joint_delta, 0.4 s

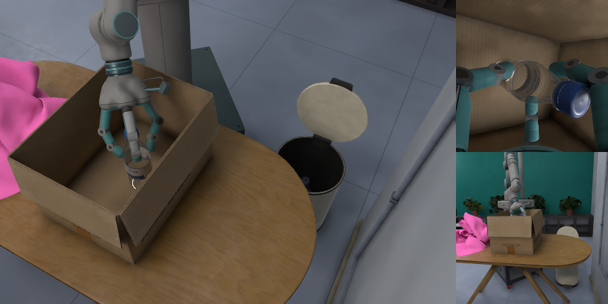R joints 20 -2 67 73 59 12 -13, 589 -190 752, 60 -2 -80, 37 -88 30, 60, tips 0 -39 178, 33 19 178, -36 20 178. Camera 1235 -194 1582, -56 20 -80, 30 95 4

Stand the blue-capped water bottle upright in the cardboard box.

R502499521482515501483485t499509497i496497499m510490496
